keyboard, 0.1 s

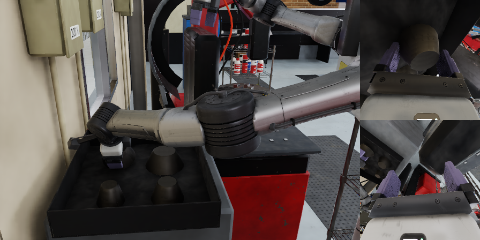R 85 79 1163, -16 99 -3, 58 12 81, 94. L -185 411 769, -5 79 61, -6 -62 79, 79. Base. Camera 467, 0 38 93, 100 0 0

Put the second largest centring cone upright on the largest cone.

L> d1 r2 w10 i4 x9
